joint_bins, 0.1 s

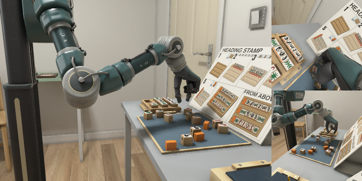R joints 16 32 -12 108 39 -77 -2, 530 -188 68, -1 1 -100, 91 41 -1, 17, tips 14 25 124, 15 69 126, 6 44 73, -10 40 66, -22 39 59. Torso joints 727. Base. Camera 196 -936 263, 19 96 -20, 98 -19 0

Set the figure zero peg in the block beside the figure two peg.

130 129 128 124 132 129 123 45 128 128 128 128 128 128 128 128 129 128 128 128 128 128 128 128 128 128 128
